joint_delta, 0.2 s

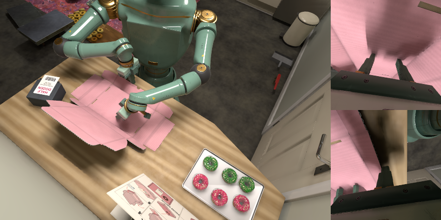R joints 86 33 -78 134 111 -112 69, 371 -64 39, 7 18 -98, -91 41 1, 0. L joints 98 8 -95 66 135 -79 -39, 553 -66 18, -18 -45 -87, 92 -39 0, 59. Torso joints 214. Base. Camera 1021 162 873, -53 -2 -85, -18 98 8

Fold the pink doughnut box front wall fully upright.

R510509531479532481479500 L493496496495494502495501 T499 B500500500
